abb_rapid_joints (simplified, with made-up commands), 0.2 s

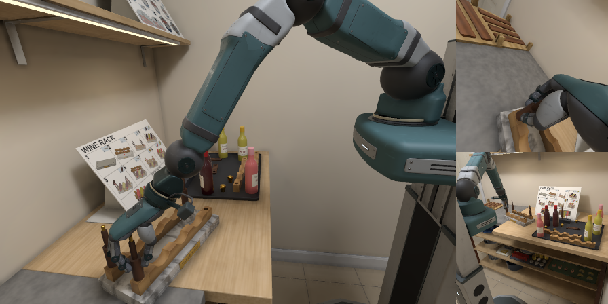R joints -32 58 89 -6 2, 602 364 103, 2 3 -100, 86 51 3, 15, tips 15 33 124, 21 62 125, 5 63 125. Torso joints 772. Base. Camera 306 652 462, 28 -90 -34, -96 -28 -4
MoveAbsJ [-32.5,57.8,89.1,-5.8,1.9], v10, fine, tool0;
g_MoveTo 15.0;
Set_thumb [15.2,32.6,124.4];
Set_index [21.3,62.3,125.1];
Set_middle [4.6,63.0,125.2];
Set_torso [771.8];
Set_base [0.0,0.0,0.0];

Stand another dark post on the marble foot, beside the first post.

g_MoveTo 16.9;
Set_thumb [15.2,30.6,124.4];
Set_index [21.3,64.3,125.1];
Set_middle [4.6,65.0,125.1];
